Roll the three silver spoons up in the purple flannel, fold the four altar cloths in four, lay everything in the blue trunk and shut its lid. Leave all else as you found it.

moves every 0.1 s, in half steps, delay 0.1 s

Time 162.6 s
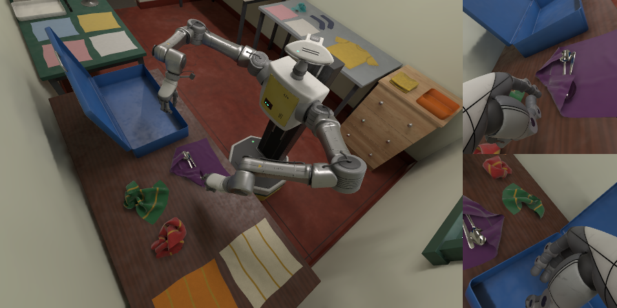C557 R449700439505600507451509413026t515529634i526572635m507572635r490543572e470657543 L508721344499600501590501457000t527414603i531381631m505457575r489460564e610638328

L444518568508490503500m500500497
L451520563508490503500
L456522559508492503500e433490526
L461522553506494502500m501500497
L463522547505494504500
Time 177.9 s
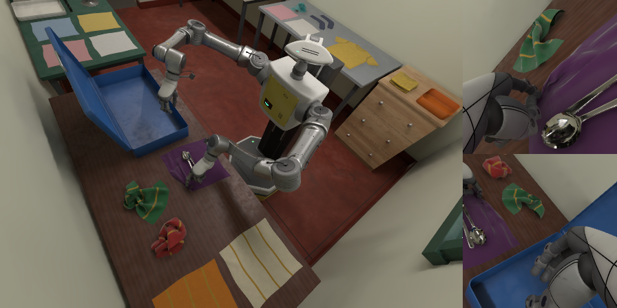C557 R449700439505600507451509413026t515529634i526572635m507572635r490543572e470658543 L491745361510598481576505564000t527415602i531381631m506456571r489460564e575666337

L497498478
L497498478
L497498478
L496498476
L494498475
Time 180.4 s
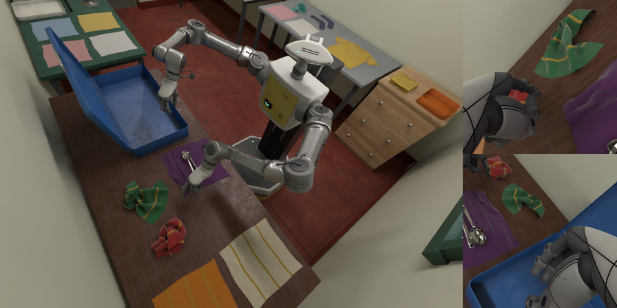C557 R449700439505600507451509413026t515529634i526572635m507572635r490543572e470658543 L490733345510598481576505564000t527415602i531381631m506456571r489460564e583658333

hold
hold
hold
L502500501
L500500500
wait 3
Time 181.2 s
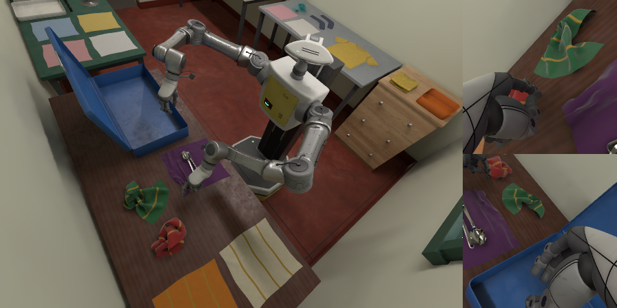C557 R449700439505600507451509413026t515529634i526572635m507572635r490543572e470658543 L489733345510598481576505564000t527415602i531381631m506456571r489460564e582658333

L502490514503502502500
L500480526509504505500
L498474532512506504500
L498474532512504504500
L498478532512504504500
L499480530513504506500
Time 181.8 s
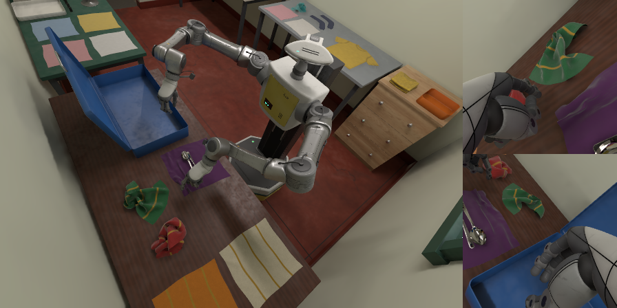C557 R449700439505600507451509413026t515529634i526572635m507572635r490543572e470658543 L488729352506599489578502562000t527415602i531381631m506456571r489460564e584656333

L501486518
hold
L502496501
hold
hold
Lt498507509i499501501m500501503
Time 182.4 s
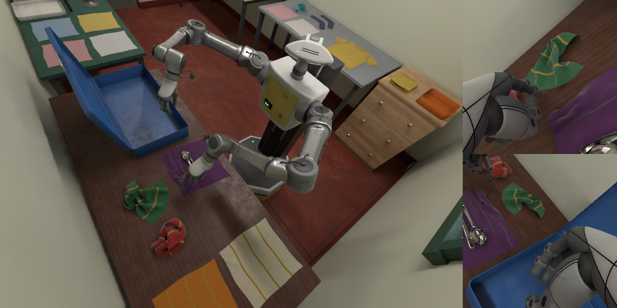C557 R449700439505600507451509413026t515529634i526572635m507572635r490543572e470658543 L488726356504600494579501561000t527415602i531381631m506456571r489460564e584656333

Lt493529526i497503502m500501522r500499501
Lt487559533i496505503m500473555r500499504
Lt485582522i496505503m501438559r500498506
Lt490560508i497504502r500498506
Lt494540496m501460509
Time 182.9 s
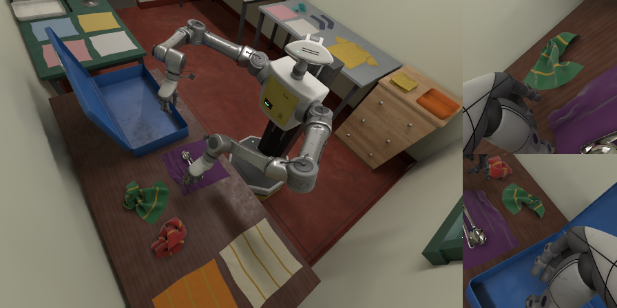C557 R449700439505600507451509413026t515529634i526572635m507572635r490543572e470658543 L488726356504600494579501561081t511494637i526387635m506406635r489458569e584656333

Lm501481500
hold
hold
L498500516502504501500t500497500i500502500m500503500
L494502533503506502500t501494501i500505501m500505501e483502509
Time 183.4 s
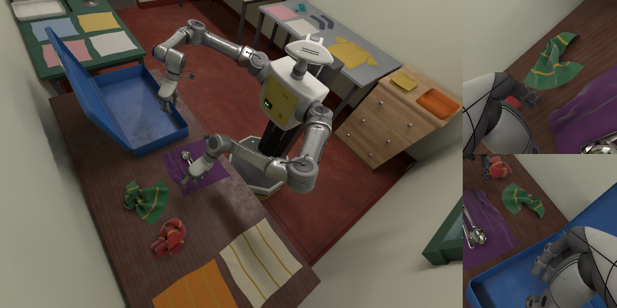C557 R449700439505600507451509413026t515529634i526572635m507572635r490543572e470658543 L487727357504600494580501560103t509509633i525389635m507388635r489457571e584656333

L491502541506506502500t501493500i500505500m500506500
L492502539506504502500t501494500i500505500m500505500
L494504536505504504500t501495500i500504500m500504500
L494504533503504502500t501494500i500505500m500505500
L494504533503504502500t501494500i500505500m500505500
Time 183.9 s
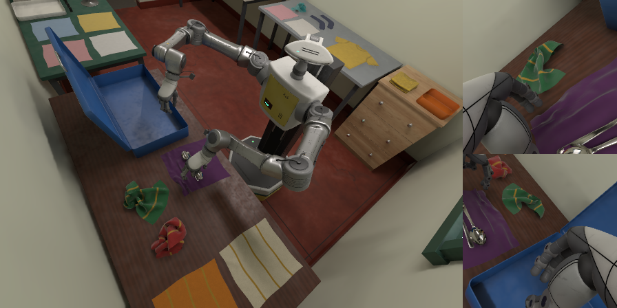C557 R449700439505600507451509413026t515529634i526572635m507572635r490543572e470658543 L485728367502600498582500557086t510499634i525397636m507397635r489457571e580657335

L494506533503504502500t501494500i500505500m500506500
L494506531503504502500t501494500i500504500m500505500
L493506528503504502500t501494500i500506500m500506500
L495506526t501494500i500508500m500505500
L496506525500502500500t501495501i500505500m500505500e480504512
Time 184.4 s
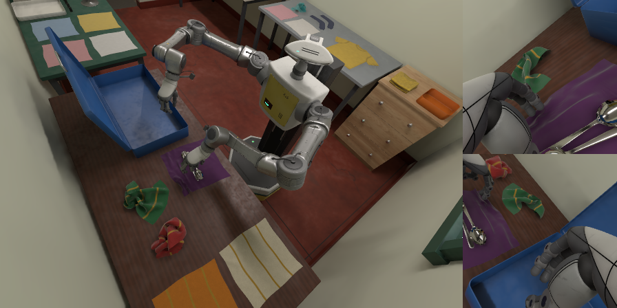C557 R449700439505600507451509413026t515529634i526572635m507572635r490543572e470658543 L482730375500600500584500554067t512490634i525406636m507406635r489457571e576660337

L496508525500502500500t501495501i500505500m500505500e479504514
L495508526t501496500i500505500m500505500e479506514
L496510525500502500500m500505500
L495510522t500497500i500505500m500505500
L497512520t500497500i500504500m500505500
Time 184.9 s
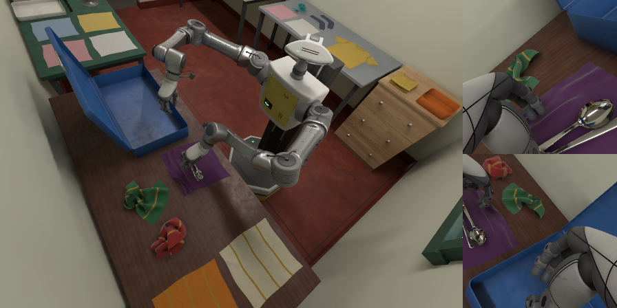C557 R449700440505600507451509413026t515529634i526572635m507572635r490543572e470658543 L480733381500600500585500553054t513484634i525414636m507413635r489457571e571661340

L498512519t500497500i500502500m500502500
L498514516502502501500t500501500i500501500m500501500
L499514512t500498500i500503500m500503500
L502516504t500497500i500502500m500502500
L502518501t500491499i500504499m500504499r500499498
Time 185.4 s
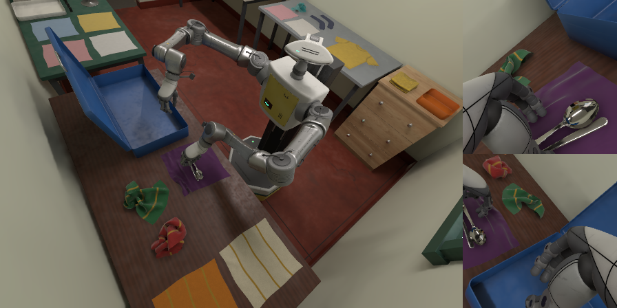C557 R449700439505600507451509413026t515529634i526572635m507572635r490543572e470658543 L479737385500600500585500552046t513481634i525418636m507418635r489457571e569664341

L503520500t500499500i500501500m500501500r500500501
L503520500t500497500i500503500m500503500r501500500
L503522500t500503500i501500500m500500501r500500501
L502522501
L502514501i500499500m500499500
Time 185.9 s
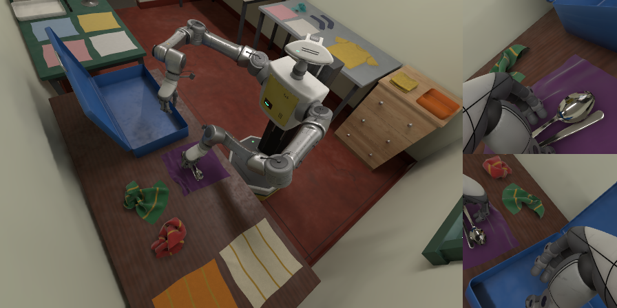C557 R449700439505600507451509413026t515529634i526572635m507572635r490543572e470658543 L479743385500600501585500552042t514479634i526420635m507420636r489456571e568669342

hold
hold
hold
Lt500497500i500503500m500504500
Lt501494501i500507500m500507500
Lt501491501i500509500m500510500
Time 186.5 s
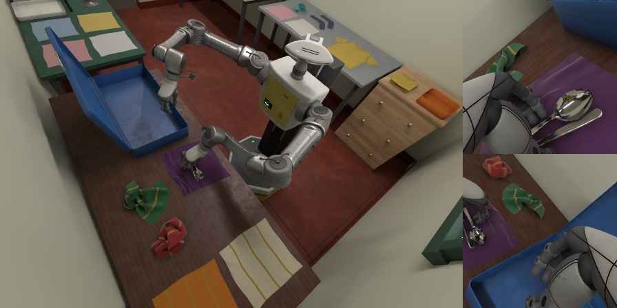C557 R449700439505600507451509413026t515529634i526572635m507572635r490543572e470658543 L479743385500600501585500552038t514477634i525423635m507423635r489456571e568670342

Lt502489500i500510500m500511500
Lt502490500m500505500
Lt500501500i500505500m500499500
Lt500500499i500501500m500502499
Lt500495498i500502499m500506498r500500498
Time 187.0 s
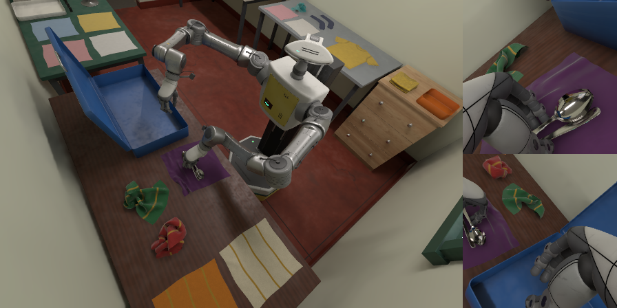C557 R449700440505600507451509413026t515529634i526572635m507572635r490543572e470658543 L479743385500600501585500552023t515470635i526432636m507430636r489456571e568670342

Lt501493498m500505499r500500497
Lt500494499r500500497
Lt500495499r500500497
Lt500496499r500500497
Lt500496499m500503499r500500497
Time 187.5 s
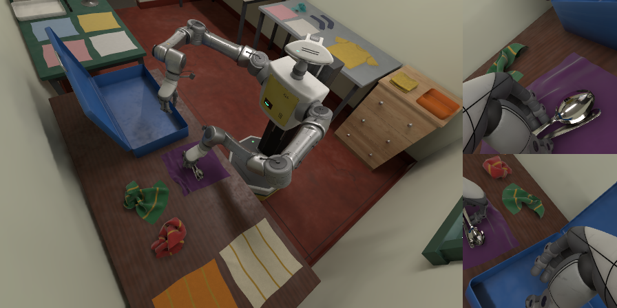C557 R449700440505600507451509413026t515529634i526572635m507572635r490543572e470658543 L479743385500600501585500552018t516467634i526433635m507432635r489456566e568669342

Lt500496499r500499498
L503500500t500497500r500499498
Lt500497500i500501500r500499499e498496503
Re498504496 Lt500496499
Lt500495499m500504499
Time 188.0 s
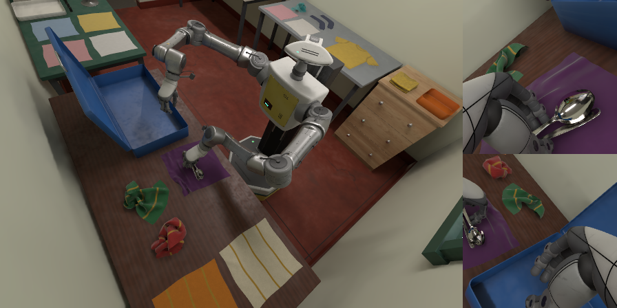C557 R449701439505600507451509413026t515529634i526572635m507572635r490543572e470659543 L480744385500600501585500552017t516467634i526434635m507433635r489455564e568669342

Lt500496499i500501500
hold
Lt500498500i500501500
Lt500498500
Lt500498500i500501500m500502500
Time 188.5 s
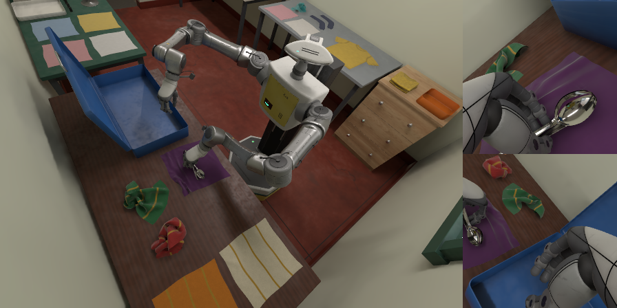C557 R449700439505600507451509413026t515529634i526572635m507572635r490543572e470658543 L479744385500600501585500552012t516463633i526435635m507436635r489455564e568668342

Li500501500
Lt500498500i500502500
Lt500497500m500502500
hold
Lt500501501i500499501m500498501r500501506
